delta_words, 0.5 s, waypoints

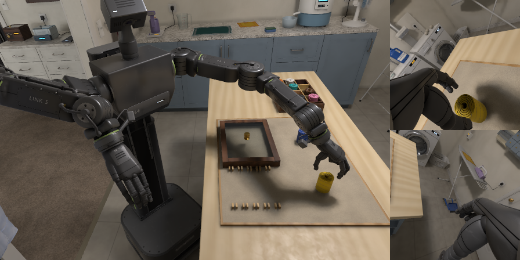R -170 453 407, 0 100 0, 65 0 -76, 81, tips 13 -10 103, 18 89 104, 3 90 105, -11 90 102, -24 88 86. L 399 626 594, 0 100 0, -85 0 53, 57, tips 13 -4 105, 20 -74 106, 5 -74 105, -8 -34 55, -18 -33 50. Base. Camera 723, -4 59 81, 100 7 0

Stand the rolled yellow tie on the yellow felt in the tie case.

R right 0 L right 2 down 20 away 3t500499500i500501500m500501500r500500499l501500500 B500500500
